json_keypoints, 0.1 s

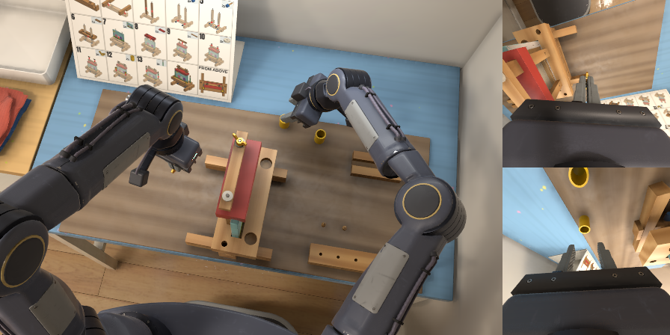R 657 -76 107, 13 48 -87, -97 26 0, 42. L 424 124 260, 0 0 -100, 33 94 0, 3. Base. Camera 110 -91 1166, 34 7 -94, 18 -98 -1
{"right": {"points": [641.5, -134.4, 210.6, 687.1, -84.2, 106.9, 627.6, -68.4, 106.6]}, "left": {"points": [423.4, 123.7, 379.7, 427.5, 134.5, 259.7, 420.1, 113.2, 259.7]}, "base": [0.0, 0.0, 0.000]}

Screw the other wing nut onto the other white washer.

{"right": {"points": [641.5, -134.2, 210.6, 687.2, -84.1, 106.9, 627.6, -68.3, 106.6]}, "left": {"points": [416.0, 81.1, 412.1, 418.5, 91.3, 292.1, 414.0, 71.3, 292.1]}}
